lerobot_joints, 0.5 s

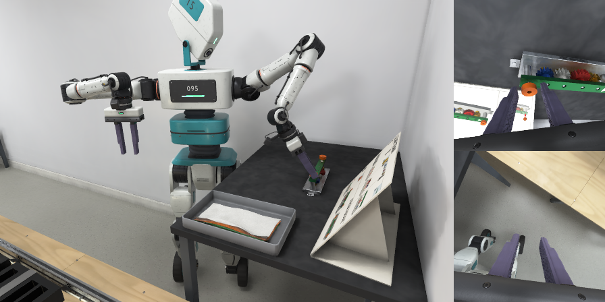R joints 94 51 -80 120 99 -100 67, 382 -204 183, 0 -1 -100, 4 -100 1, 40. L joints -31 131 -2 128 74 -66 -30, 328 493 84, 1 55 -84, -100 2 0, 44. Torso joints 393. Base. Camera 1315 287 538, -93 -12 -35, -11 99 -3
{"right_j1.pos": 94.2, "right_j2.pos": 51.3, "right_j3.pos": -80.2, "right_j4.pos": 119.5, "right_j5.pos": 98.5, "right_j6.pos": -100.4, "right_j7.pos": 67.0, "right_grip.pos": 31, "left_j1.pos": -31.5, "left_j2.pos": 131.4, "left_j3.pos": -1.7, "left_j4.pos": 128.1, "left_j5.pos": 74.3, "left_j6.pos": -65.8, "left_j7.pos": -30.1, "left_grip.pos": 34, "t1.pos": 392.7, "forward.pos": 0.0, "left.pos": 0.0, "turn_left.pos": 0.0}

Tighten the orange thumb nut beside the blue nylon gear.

{"right_j1.pos": 94.2, "right_j2.pos": 51.3, "right_j3.pos": -80.2, "right_j4.pos": 119.5, "right_j5.pos": 98.5, "right_j6.pos": -100.3, "right_j7.pos": 66.9, "right_grip.pos": 31, "left_j1.pos": -20.7, "left_j2.pos": 124.9, "left_j3.pos": -8.3, "left_j4.pos": 124.9, "left_j5.pos": 81.8, "left_j6.pos": -62.0, "left_j7.pos": -38.8, "left_grip.pos": 34, "t1.pos": 392.8, "forward.pos": 0.0, "left.pos": 0.0, "turn_left.pos": 0.0}
